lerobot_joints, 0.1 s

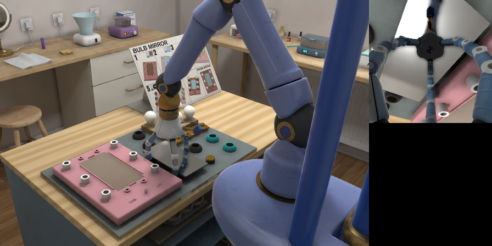R joints 5 33 14 120 -14 30 -71, 422 47 40, -1 0 -100, 0 100 0, 127, tips 0 -77 147, 61 37 147, -56 34 147. Torso joints 572. Base. Camera -315 753 696, 61 -64 -46, -72 -69 1
{"j1.pos": 4.6, "j2.pos": 32.7, "j3.pos": 13.5, "j4.pos": 120.4, "j5.pos": -14.1, "j6.pos": 30.2, "j7.pos": -70.8, "grip.pos": 89, "thumb_x.pos": 0.0, "thumb_y.pos": -76.7, "thumb_z.pos": 146.6, "index_x.pos": 60.9, "index_y.pos": 36.8, "index_z.pos": 147.5, "middle_x.pos": -56.4, "middle_y.pos": 34.3, "middle_z.pos": 146.9, "t1.pos": 571.7, "forward.pos": 0.0, "left.pos": 0.0, "turn_left.pos": 0.0}

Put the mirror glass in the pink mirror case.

{"j1.pos": 5.0, "j2.pos": 31.8, "j3.pos": 13.9, "j4.pos": 120.4, "j5.pos": -13.8, "j6.pos": 31.0, "j7.pos": -71.1, "grip.pos": 76, "thumb_x.pos": 0.0, "thumb_y.pos": -61.6, "thumb_z.pos": 149.2, "index_x.pos": 48.1, "index_y.pos": 27.1, "index_z.pos": 149.2, "middle_x.pos": -45.6, "middle_y.pos": 25.2, "middle_z.pos": 148.7, "t1.pos": 571.7, "forward.pos": 0.1, "left.pos": 0.1, "turn_left.pos": 0.0}
